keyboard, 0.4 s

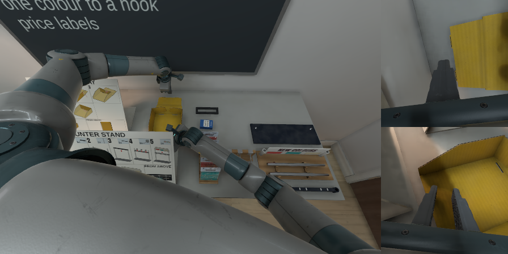R -149 763 371, -61 71 35, 49 -1 87, 30. L -126 733 668, 2 96 29, -6 30 -95, 0. Base. Head 23 60. Camera 782, 0 87 50, 100 0 0

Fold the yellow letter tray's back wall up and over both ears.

L> f24 w1 q1
